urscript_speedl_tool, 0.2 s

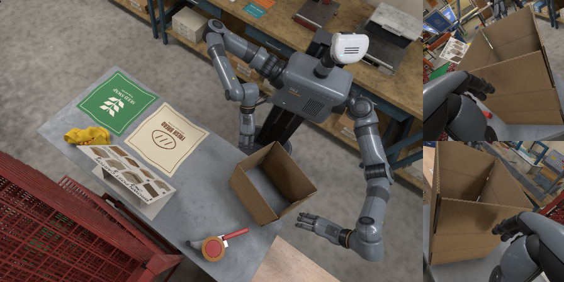R 239 1019 502, 15 99 1, -11 3 -99, 96, tips 16 -13 122, 29 106 123, 6 107 124, -18 107 121. L 481 1020 111, 0 99 12, 89 6 -46, 96, tips 16 13 122, 29 -106 123, 6 -107 125, -18 -107 121. Base. Camera 1299, 6 91 42, 100 -7 0

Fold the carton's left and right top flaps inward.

speedl(in_tool([-0.002, -0.002, -0.020, 0.04, -0.40, -0.24]), a=5) # right
rq_move(0) # right
set_thumb([0.000, 0.000, 0.000]) # right
set_index([0.000, 0.000, 0.000]) # right
set_middle([0.000, 0.000, 0.000]) # right
set_ring([0.000, 0.000, 0.000]) # right
speedl(in_tool([0.007, 0.007, -0.028, -0.17, -0.28, 0.18]), a=5) # left
rq_move(0) # left
set_thumb([0.000, 0.000, 0.000]) # left
set_index([0.000, 0.000, 0.000]) # left
set_middle([0.000, 0.000, 0.000]) # left
set_ring([0.000, 0.000, 0.000]) # left
set_base([0.000, 0.000, 0.00])
